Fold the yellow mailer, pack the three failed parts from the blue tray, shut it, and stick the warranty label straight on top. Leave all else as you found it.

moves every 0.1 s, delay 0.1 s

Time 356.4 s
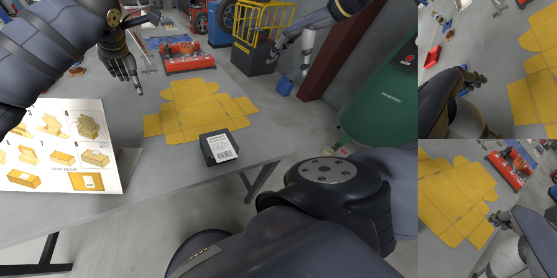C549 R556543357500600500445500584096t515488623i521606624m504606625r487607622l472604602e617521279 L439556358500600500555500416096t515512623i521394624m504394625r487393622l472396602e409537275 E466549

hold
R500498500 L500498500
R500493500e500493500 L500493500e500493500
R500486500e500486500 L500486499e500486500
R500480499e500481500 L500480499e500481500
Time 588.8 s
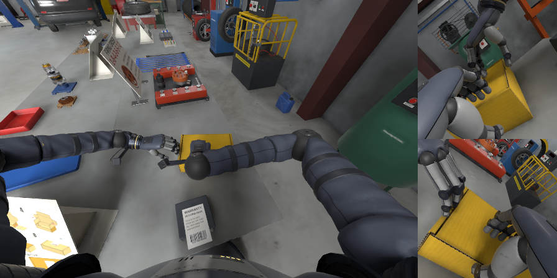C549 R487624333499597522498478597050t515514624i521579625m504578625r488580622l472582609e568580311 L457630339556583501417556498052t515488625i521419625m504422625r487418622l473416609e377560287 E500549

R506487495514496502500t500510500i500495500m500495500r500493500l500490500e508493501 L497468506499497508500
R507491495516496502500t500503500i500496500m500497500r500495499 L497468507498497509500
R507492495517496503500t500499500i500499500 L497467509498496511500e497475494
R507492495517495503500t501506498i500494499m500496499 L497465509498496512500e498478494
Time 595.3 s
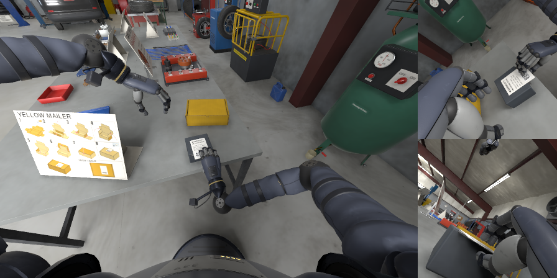C549 R492634340475547585487412545017t515532625i521563625m504563625r488564621l472565609e580600297 L450580353500600500403500477054t515488625i521419625m504419625r487418622l473416609e383522285 E500549

Rt500505500i500496500m500495500r500496500l501494500
Rt500505500i500495500m500495500r500495500l501494500
Rt500505500i500495500m500495500r500496500l500494500
Rt499505500i500495500m500495500r500495500
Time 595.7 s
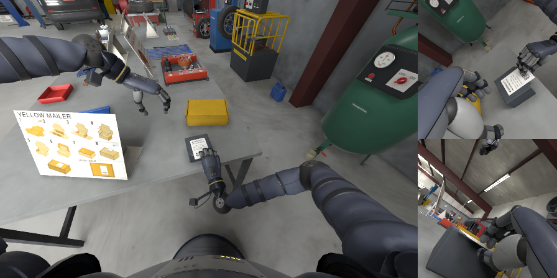C549 R492634340475547585487412545006t516537625i521559625m504557625r488559621l473557610e580600297 L450580353500600500403500477054t515488625i521419625m504419625r487418622l473416609e383522285 E500549

Rt500505500i500495500m499500500r500495500
Rt501510496i500496498m500497498r500494500l500499500
Rt503526488i499487494m500492496
Rt506539476i498479489m501487493r501494497
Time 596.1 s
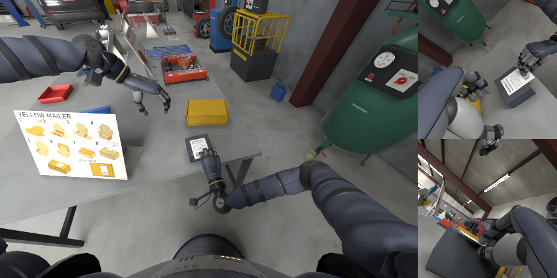C549 R492634340475546585487411545000t515541625i521556626m504556626r488554622l472553610e580600297 L450580353500600500403500477054t515488625i521419625m504419625r487418622l473416609e383522285 E500549

Rt506540475i498476488m501486493r501492496
R500502500499500500500r501491496
Rt506538476r501492497
Rm501486493
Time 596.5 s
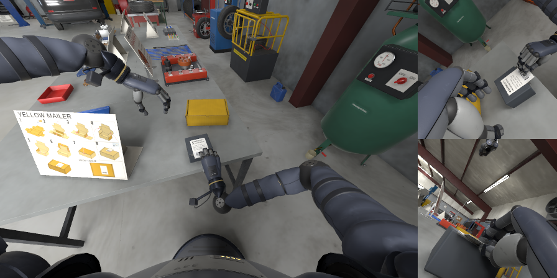C549 R492633341475546585487411544000t516545623i522554625m504555625r487553622l472553610e580600298 L450580353500600500403500477054t515488625i521419625m504419625r487418622l473416609e383522285 E500549

Rr502492496
hold
R500502500
R500499499
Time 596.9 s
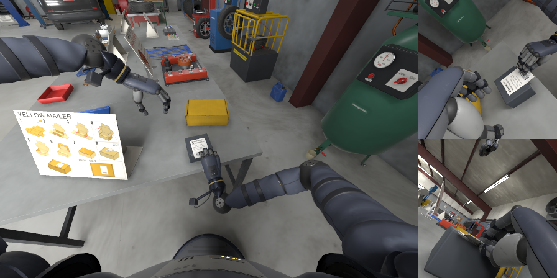C549 R492633341476546585487411544000t515544623i521554625m504555625r488553622l472553610e580600298 L450580353500600500403500477054t515488625i521419625m504419625r487418622l473416609e383522285 E500549

R501495499
R501489497
R501484495
R502482493i498477487r500497499e504493503
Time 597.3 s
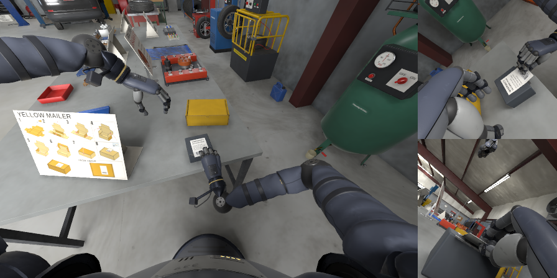C549 R492631340475547585486412545000t516545623i521554625m504554625r488550620l472553610e581599297 L450580353500600500403500477054t515488625i521419625m504419625r487418622l473416609e383522285 E500549

R502479494e504491504
R503470495500502500500t505535478i498475487e506489505
R504462497500504500500e505488506
R504462504500507500500e500490507
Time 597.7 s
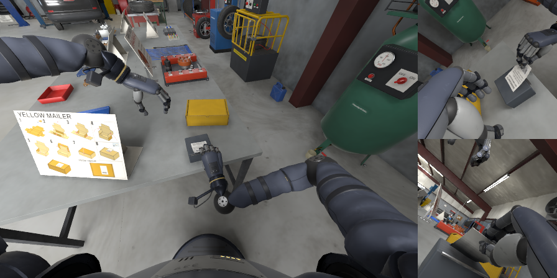C549 R493621338476547585487412545000t516547623i521556625m504554625r488547619l472553610e583595299 L450580353500600500403500477054t515488625i521419625m504419625r487418622l473416609e383522285 E500549

R505466514500511500500e493492508
R504472525500514500500e487494509
R504477530500515500500e484494509
R503487521500510500500
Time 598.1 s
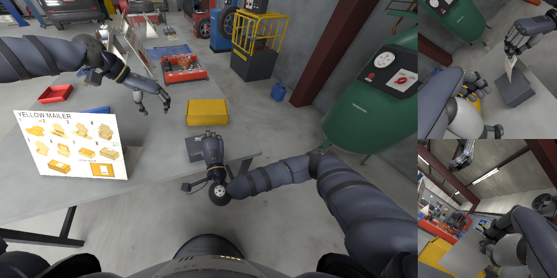C549 R495606344489547587494412547000t516547623i521556625m504554625r488547619l472553610e581591303 L450579353500600500403500477054t515488625i521419625m504419625r487418622l473416609e383522285 E500549

R501495507t505533479i498474486m501486492r500499500
R500499500501501500500
hold
hold
